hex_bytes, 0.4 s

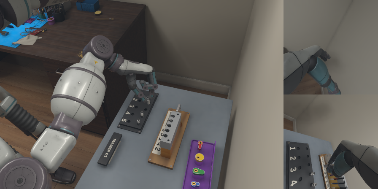R -16 681 672, 25 89 -38, 93 -10 36, 0, tips 21 43 152, 25 69 154, 9 54 84. L 45 346 1107, 67 57 -48, -49 -14 -86, 119, tips 21 13 152, 30 -130 154, 6 -130 154. Camera 1642, -4 71 71, 100 6 0

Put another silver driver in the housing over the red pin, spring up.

3CE85686C800800800FFF8008008008008008008008017D8800801801800800800000800800800800800800800800800
